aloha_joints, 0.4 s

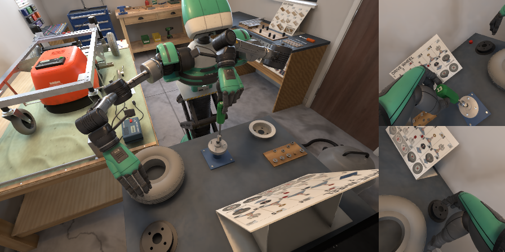R joints 86 64 -55 64 93 -77 -30, 599 -459 191, 0 0 -100, 89 46 0, 96, tips 15 -10 124, 21 99 126, 4 104 126, -12 104 122, -28 102 103. L joints 106 6 -67 88 61 -97 69, 502 -116 294, 1 -9 -100, -99 14 -3, 13, tips 15 -28 124, 15 -67 125, 7 -45 62, -10 -43 56, -22 -42 51. Torso joints 224. Base. Camera 950 -368 690, -70 19 -69, 33 94 -7
[1.850, 0.112, -1.178, 1.540, 1.063, -1.690, 1.200, 0.14, 0.015, -0.028, 0.124, 0.015, -0.067, 0.125, 0.007, -0.045, 0.062, -0.010, -0.043, 0.056, -0.022, -0.042, 0.051, 1.506, 1.111, -0.953, 1.121, 1.617, -1.350, -0.530, 1.00, 0.015, -0.010, 0.124, 0.021, 0.099, 0.126, 0.004, 0.104, 0.126, -0.012, 0.104, 0.122, -0.028, 0.102, 0.103, 0.224, 0.000, 0.000, 0.000]

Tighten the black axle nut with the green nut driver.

[1.832, 0.105, -1.192, 1.555, 1.044, -1.685, 1.226, 0.00, 0.017, -0.043, 0.120, 0.017, -0.053, 0.121, 0.007, -0.045, 0.062, -0.010, -0.043, 0.056, -0.022, -0.042, 0.051, 1.505, 1.112, -0.952, 1.122, 1.617, -1.350, -0.530, 1.00, 0.015, -0.010, 0.123, 0.021, 0.103, 0.125, 0.004, 0.104, 0.126, -0.012, 0.104, 0.122, -0.028, 0.102, 0.103, 0.224, 0.000, 0.000, 0.000]
